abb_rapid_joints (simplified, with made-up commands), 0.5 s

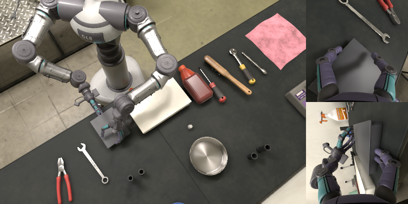R joints 89 16 66 102 -14 42 111, 406 92 46, 69 69 -22, -15 -16 -98, 61, tips 0 -36 96, 8 36 96, -8 37 96. L joints 82 45 95 87 66 47 -44, 500 162 40, 65 -27 -71, -14 -96 23, 57, tips 0 32 96, 8 -31 97, -8 -41 95. Torso joints 170. Camera 651 369 965, -34 -7 -94, -19 98 0
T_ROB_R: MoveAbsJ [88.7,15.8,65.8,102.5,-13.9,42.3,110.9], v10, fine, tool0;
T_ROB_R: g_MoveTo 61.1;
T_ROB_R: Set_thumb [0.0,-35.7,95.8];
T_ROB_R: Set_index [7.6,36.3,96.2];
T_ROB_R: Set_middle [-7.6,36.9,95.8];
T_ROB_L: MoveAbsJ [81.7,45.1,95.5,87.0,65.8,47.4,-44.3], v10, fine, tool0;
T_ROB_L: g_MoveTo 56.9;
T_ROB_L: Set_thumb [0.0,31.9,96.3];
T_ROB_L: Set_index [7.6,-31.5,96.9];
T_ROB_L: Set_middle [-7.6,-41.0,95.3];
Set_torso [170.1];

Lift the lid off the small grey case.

T_ROB_R: MoveAbsJ [87.9,15.4,66.3,101.5,-15.1,42.2,111.4], v10, fine, tool0;
T_ROB_R: g_MoveTo 57.3;
T_ROB_R: Set_thumb [0.0,-36.4,96.1];
T_ROB_R: Set_index [7.6,33.4,96.8];
T_ROB_R: Set_middle [-7.6,32.4,97.8];
T_ROB_L: MoveAbsJ [81.7,45.0,95.5,87.4,65.6,47.7,-43.3], v10, fine, tool0;
T_ROB_L: g_MoveTo 39.3;
T_ROB_L: Set_thumb [0.0,31.5,96.8];
T_ROB_L: Set_index [7.6,-31.8,96.9];
T_ROB_L: Set_middle [-7.6,-11.2,93.0];
